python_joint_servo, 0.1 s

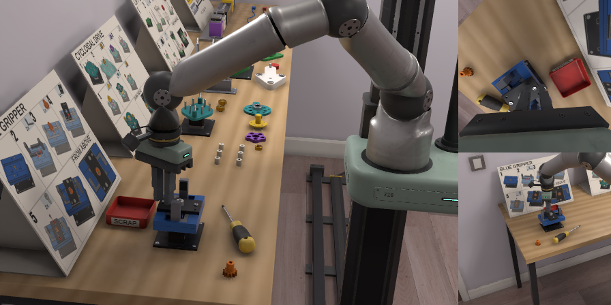R joints 32 48 -42 88 36 59 126, 337 -500 89, 0 1 -100, -51 -86 0, 17. Torso joints 492. Camera 1626 -270 765, -91 -7 -40, -10 99 4
arm.servo_j([0.566, 0.839, -0.730, 1.528, 0.624, 1.023, 2.206])
arm.gripper.move(0.017)
torso.move(0.492)

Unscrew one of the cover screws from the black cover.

arm.servo_j([0.567, 0.841, -0.728, 1.532, 0.627, 1.017, 2.203])
